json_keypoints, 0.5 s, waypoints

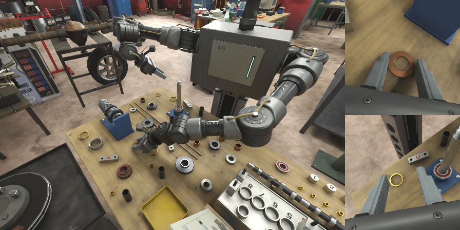R 227 -323 215, -58 49 -65, 64 77 0, 44. L 550 -251 15, 16 -74 -65, -98 -22 0, 40. Base. Camera 853 143 618, -63 -40 -67, -54 84 0
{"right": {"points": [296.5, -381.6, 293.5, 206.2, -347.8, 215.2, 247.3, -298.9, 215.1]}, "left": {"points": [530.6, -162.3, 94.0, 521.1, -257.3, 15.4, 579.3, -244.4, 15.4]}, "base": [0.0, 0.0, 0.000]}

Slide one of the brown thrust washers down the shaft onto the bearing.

{"right": {"points": [296.8, -382.0, 293.3, 206.5, -348.1, 215.1, 247.6, -299.2, 215.0]}, "left": {"points": [526.0, -160.0, 177.8, 515.5, -253.4, 99.2, 564.4, -245.7, 99.1]}}
